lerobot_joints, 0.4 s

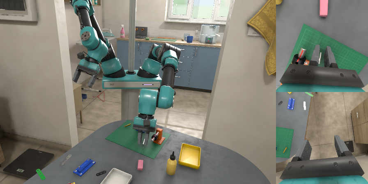R joints -2 30 101 102 -41 70, 646 -294 224, 50 -38 -78, -32 -92 24, 69. L joints -8 77 44 158 -39 0, 864 -18 26, 39 -13 -91, -33 -95 0, 17. Camera 1518 -137 536, -91 12 -39, 12 99 4
{"right_j1.pos": -1.5, "right_j2.pos": 30.4, "right_j3.pos": 100.5, "right_j4.pos": 102.5, "right_j5.pos": -40.7, "right_j6.pos": 69.9, "right_grip.pos": 73, "left_j1.pos": -7.9, "left_j2.pos": 77.1, "left_j3.pos": 44.4, "left_j4.pos": 157.7, "left_j5.pos": -39.1, "left_j6.pos": -0.2, "left_grip.pos": 18}

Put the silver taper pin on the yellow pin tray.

{"right_j1.pos": -1.5, "right_j2.pos": 30.4, "right_j3.pos": 100.5, "right_j4.pos": 102.5, "right_j5.pos": -40.7, "right_j6.pos": 69.9, "right_grip.pos": 73, "left_j1.pos": -7.8, "left_j2.pos": 77.5, "left_j3.pos": 44.2, "left_j4.pos": 157.7, "left_j5.pos": -38.9, "left_j6.pos": -0.1, "left_grip.pos": 18}
